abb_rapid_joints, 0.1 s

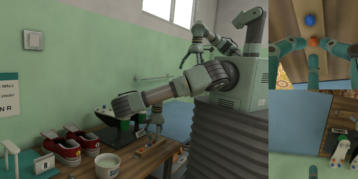R joints 115 21 -75 105 -110 135 131, 379 -59 444, 0 0 -100, 0 100 0, 142, tips 0 -82 147, 71 41 147, -71 41 147. L joints 50 53 -71 131 -156 116 77, 341 234 53, -1 0 -100, 73 68 0, 25, tips 0 20 146, 18 -11 146, -17 -10 146. Torso joints 369. Base. Camera -408 834 483, 84 -51 -17, -50 -86 6
T_ROB_R: MoveAbsJ [115.4,21.5,-74.6,105.0,-109.7,134.5,131.1], vmax, fine, tool0;
T_ROB_R: g_MoveTo 142.1;
T_ROB_R: Set_thumb [0.0,-81.8,146.7];
T_ROB_R: Set_index [70.7,40.8,146.7];
T_ROB_R: Set_middle [-70.7,40.8,146.7];
T_ROB_L: MoveAbsJ [49.6,52.9,-70.8,131.2,-155.5,116.1,77.4], vmax, fine, tool0;
T_ROB_L: g_MoveTo 24.8;
T_ROB_L: Set_thumb [0.0,20.3,146.4];
T_ROB_L: Set_index [17.9,-10.8,146.4];
T_ROB_L: Set_middle [-17.2,-10.0,146.2];
Set_torso [369.0];
Set_base [0.0,0.0,0.0];

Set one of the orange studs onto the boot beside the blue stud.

T_ROB_L: MoveAbsJ [47.5,52.5,-71.4,129.7,-157.0,114.0,77.6], vmax, fine, tool0;
T_ROB_L: g_MoveTo 25.2;
T_ROB_L: Set_thumb [0.0,20.3,146.2];
T_ROB_L: Set_index [18.1,-10.8,146.3];
T_ROB_L: Set_middle [-17.5,-10.2,146.4];
Set_base [-0.1,-0.2,0.0];
